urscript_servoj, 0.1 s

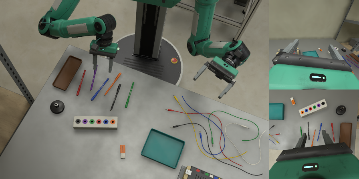R joints 42 28 -47 133 -147 114 62, 497 -123 1026, 49 4 -87, 4 -100 -3, 57. L joints 10 4 32 133 63 -78 145, 535 325 1136, 87 -48 -7, -49 -87 -4, 110. Torso joints 694. Camera 1155 126 2266, -43 -6 -90, -22 97 4
servoj([0.7308, 0.4938, -0.8143, 2.3189, -2.5644, 1.9966, 1.0765]) # right
rq_move(123) # right
servoj([0.1794, 0.0757, 0.5649, 2.3193, 1.1026, -1.3688, 2.5256]) # left
rq_move(0) # left
set_torso([0.694])

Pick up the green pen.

servoj([0.8298, 0.4441, -1.0160, 2.2325, -2.4760, 1.9962, 1.2870]) # right
rq_move(153) # right
servoj([0.1810, 0.0772, 0.5654, 2.3204, 1.1038, -1.3705, 2.5281]) # left
set_torso([0.693])
